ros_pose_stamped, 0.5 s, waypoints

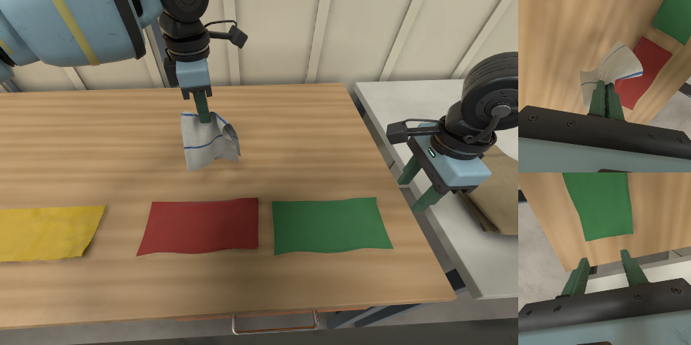R 420 -302 962, 0 -1 -100, 100 0 0, 50. L 580 87 1032, 0 0 -100, -99 -17 0, 3. Base. Head -3 50. Camera 183 -4 1324, 64 -3 -77, -5 -100 0
right_pose: {position: {x: 0.4199, y: -0.3024, z: 0.9616}, orientation: {x: 0.708, y: 0.706, z: -0.002, w: 0.002}}
right_gripper: {position: 0.0502}
left_pose: {position: {x: 0.5801, y: 0.0873, z: 1.0317}, orientation: {x: 0.765, y: -0.644, z: 0.003, w: 0.000}}
left_gripper: {position: 0.0029}
base: {forward: 0.0000, left: 0.0000, turn_left: 0.000}
head: {pan: -0.050, tilt: 0.881}

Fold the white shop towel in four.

right_pose: {position: {x: 0.4200, y: -0.3025, z: 0.9615}, orientation: {x: 0.708, y: 0.706, z: -0.002, w: 0.002}}
left_pose: {position: {x: 0.6318, y: 0.1043, z: 1.0174}, orientation: {x: 0.750, y: -0.662, z: -0.001, w: -0.001}}
left_gripper: {position: 0.0000}
base: {forward: 0.0000, left: 0.0001, turn_left: 0.000}
